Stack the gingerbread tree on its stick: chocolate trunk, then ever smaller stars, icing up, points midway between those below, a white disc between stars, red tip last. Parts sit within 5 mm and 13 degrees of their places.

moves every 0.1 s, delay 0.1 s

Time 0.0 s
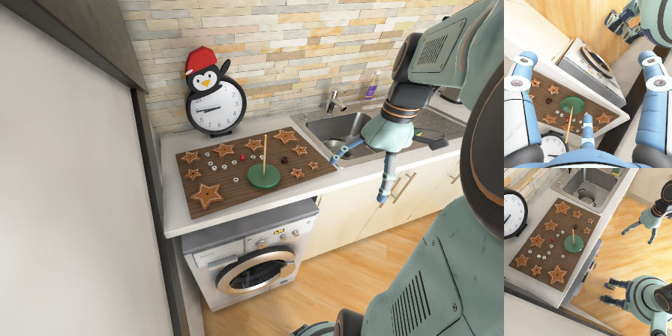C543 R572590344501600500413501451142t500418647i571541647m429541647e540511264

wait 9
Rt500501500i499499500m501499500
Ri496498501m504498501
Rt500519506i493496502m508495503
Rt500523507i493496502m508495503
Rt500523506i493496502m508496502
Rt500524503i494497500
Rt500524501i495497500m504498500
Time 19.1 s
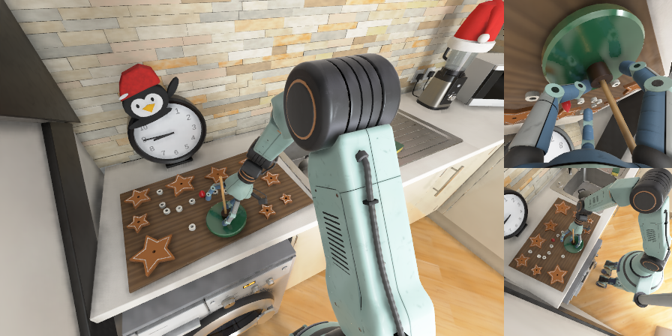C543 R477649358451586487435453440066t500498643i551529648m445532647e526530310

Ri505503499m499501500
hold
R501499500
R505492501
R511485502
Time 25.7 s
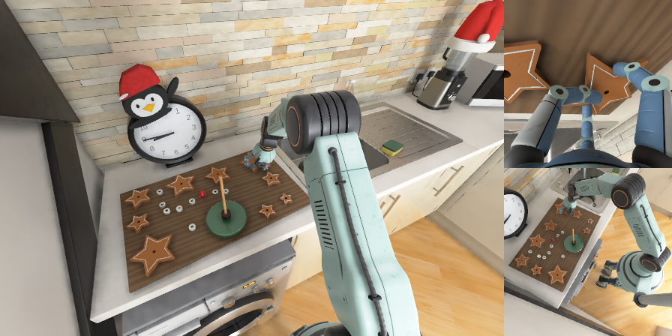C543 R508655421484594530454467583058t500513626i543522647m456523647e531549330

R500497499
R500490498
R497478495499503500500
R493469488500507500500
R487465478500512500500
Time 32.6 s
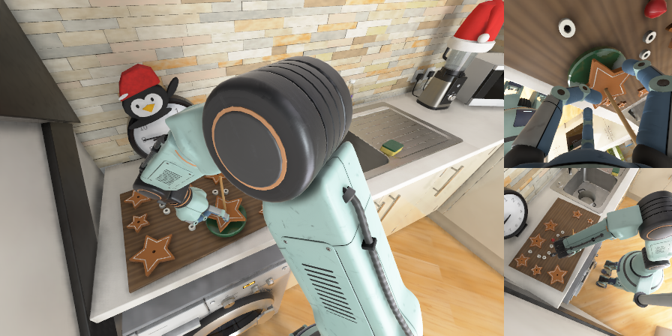C543 R463640344524593527561463570073t500513626i553530646m448530647e506527290

R462505533502488495500
R462506533502488496500
R460506532502487496500
R460507531503487496500
R460508531503487496500t500500501
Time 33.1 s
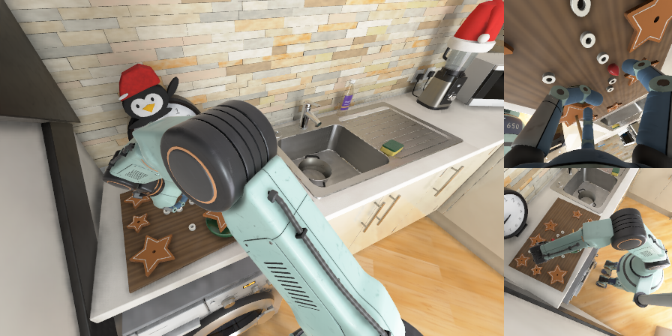C543 R440642361526590536539456581073t500514624i553530646m448530647e488545300

R459509530502487496500
R460508530502487496500
R462508529503488496500t500499501
R469507524503490497500t500499502
R477505517502493498500
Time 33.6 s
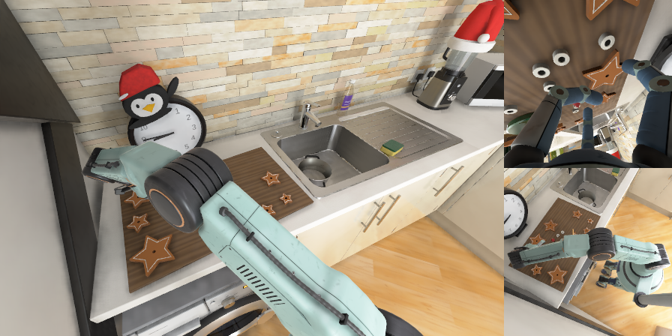C543 R419646377524586545516451585073t500513625i553530646m448530647e475570305

R488502509501496500500t500500502
R496501503t500500501
Rt500501498
Rt500500498
Ri491496500
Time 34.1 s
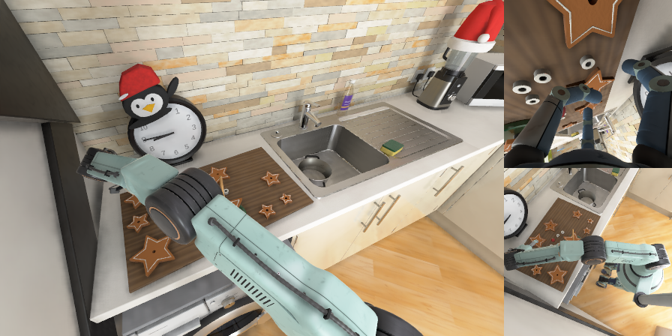C543 R414647380522585547512450586073t500513626i553530646m448530647e473575306

Rt500487510i485492500
hold
Ri488493500
Rt500496504
hold
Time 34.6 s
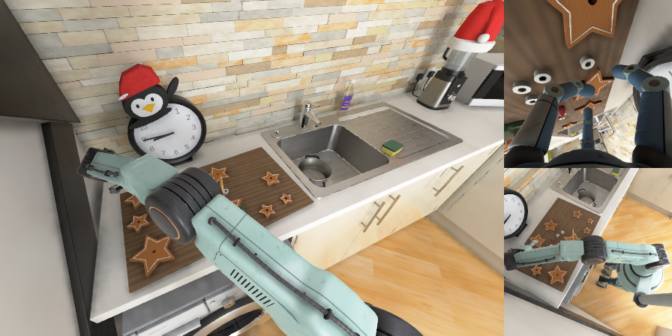C543 R414647380522585547512450586053t500501635i537521646m448530647e473575306

hold
Rt500498503
Rt500491509
Rt500494507
Rt500494506
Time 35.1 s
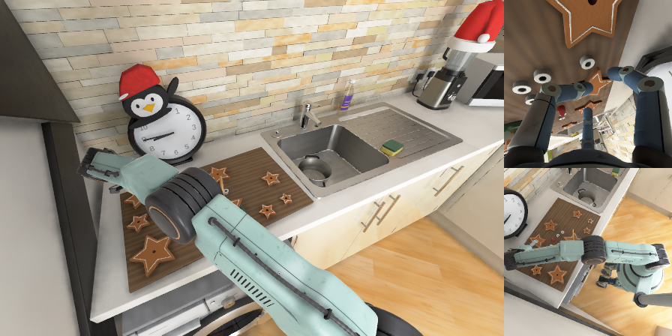C543 R414647380522585547512450586053t500496643i534520646m448530647e473575306

hold
hold
Rt500506496
Rt500507496
hold
hold
